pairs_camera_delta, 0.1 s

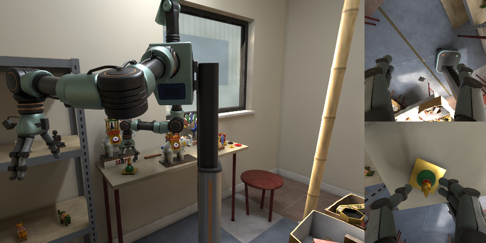R -350 253 1311, 1 98 17, 91 -8 41, 54, tips 0 -36 146, 12 35 147, -12 35 147. L -418 122 588, 1 98 18, 7 -18 98, 126, tips 0 75 145, 12 -74 147, -12 -74 147. Base. Camera 550, -2 -98 -17

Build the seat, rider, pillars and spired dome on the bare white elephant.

R: position x=+1 y=+5 z=+0 rotation rx=-0.4 ry=-26.8 rz=-2.4 grip=+12 thumb thumb_x=+0 thumb_y=-6 thumb_z=+0 index index_x=+0 index_y=+6 index_z=+0 middle middle_x=+0 middle_y=+6 middle_z=+0 | base forward=+0 left=+0 turn_left=+0.0
